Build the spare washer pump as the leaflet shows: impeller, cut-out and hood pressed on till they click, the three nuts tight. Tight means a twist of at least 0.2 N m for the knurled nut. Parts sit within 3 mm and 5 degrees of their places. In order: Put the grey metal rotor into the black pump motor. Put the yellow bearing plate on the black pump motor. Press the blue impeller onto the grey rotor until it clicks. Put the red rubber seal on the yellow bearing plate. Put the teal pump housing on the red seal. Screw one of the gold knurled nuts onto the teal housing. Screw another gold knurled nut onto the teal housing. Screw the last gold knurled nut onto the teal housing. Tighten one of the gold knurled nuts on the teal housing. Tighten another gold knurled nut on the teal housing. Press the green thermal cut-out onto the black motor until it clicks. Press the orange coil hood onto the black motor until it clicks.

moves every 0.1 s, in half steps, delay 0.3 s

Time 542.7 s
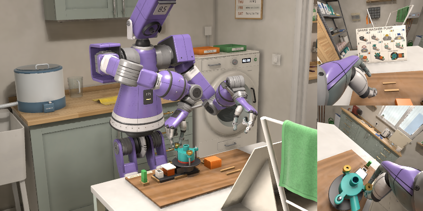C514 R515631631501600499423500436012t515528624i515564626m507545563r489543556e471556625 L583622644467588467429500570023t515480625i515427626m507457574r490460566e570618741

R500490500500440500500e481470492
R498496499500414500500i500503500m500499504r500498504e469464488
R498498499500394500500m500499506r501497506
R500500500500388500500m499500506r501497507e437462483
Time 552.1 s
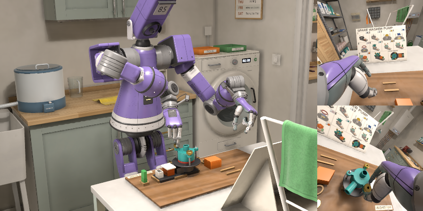C514 R515630631500600500521500402018t515523625i516570626m506543571r490541563e454547620 L583622644466588467429499570023t515480625i515427626m507457574r490460566e570618741

R498500499501394498500
R501500498501400498500
R503500502501408498500
R503498500503430500500e558412517
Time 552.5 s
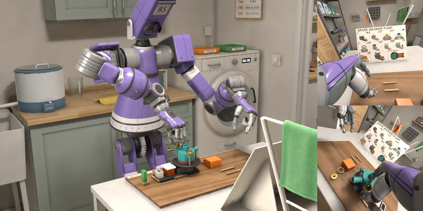C514 R515631631499600500581501442018t515524625i516570626m506544574r490540566e434547619 L583622644466588467429499570023t515480625i515427626m507457574r490460566e570618741

R503496492501456498500e550440514
R502498491498474499500e523476506
R501502496500480500500e494516495
R501498498500480500500
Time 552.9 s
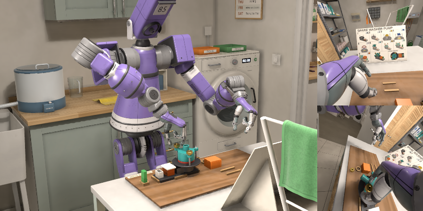C514 R515631632499600500600501502018t515524625i516570626m506544574r490540566e435534622 L583622644467588467429499570023t515480625i515427626m507457574r490460566e570618741

R500498503500478500500
R499502502500476500500
R500500500500476500500e469556491
R498500499500478500500
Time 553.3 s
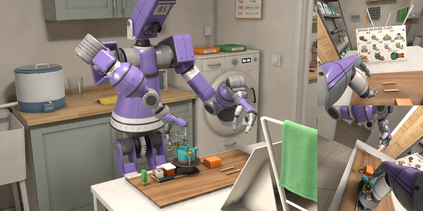C514 R516630631500600500598500519018t515524625i516570626m506544574r490540566e435535622 L583622644467588467429500570023t515480625i515427626m507457574r490460566e570618741

R500500500500478500500e482546496
R501500498500454500500e492566497
R500502500500424500500
R499502502502402501500
